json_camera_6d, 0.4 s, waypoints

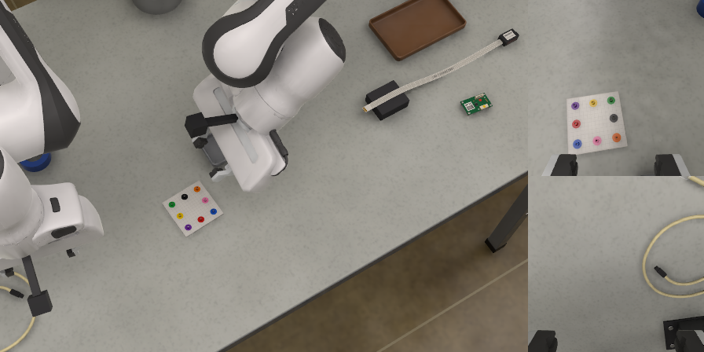R -319 118 1154, 2 46 89, -95 29 -13, 80. L -87 -30 1293, -66 59 46, -44 -80 39, 52. Camera 1248, 2 -44 -90
{"right": {"position": [-0.319, 0.118, 1.154], "rotation": [0.323, 0.840, -0.437, -0.946, 0.295, -0.133], "gripper": 0.080}, "left": {"position": [-0.087, -0.030, 1.293], "rotation": [-0.604, -0.055, -0.795, -0.445, -0.805, 0.393], "gripper": 0.052}}

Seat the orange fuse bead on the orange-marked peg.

{"right": {"position": [-0.319, 0.117, 1.154], "rotation": [0.323, 0.839, -0.437, -0.946, 0.295, -0.134], "gripper": 0.080}, "left": {"position": [-0.064, -0.051, 1.273], "rotation": [-0.602, -0.046, -0.798, -0.450, -0.805, 0.386], "gripper": 0.080}}
